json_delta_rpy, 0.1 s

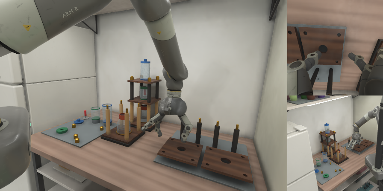R 664 45 97, 0 1 -100, -46 89 1, 86, tips 0 -56 176, 30 125 157, 0 53 178, -30 125 157. Base. Camera 187 -419 417, 56 80 -21, 82 -57 2

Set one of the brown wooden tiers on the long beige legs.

{"arm": {"position": {"x": 0.9, "y": 0.1, "z": -2.3}}}
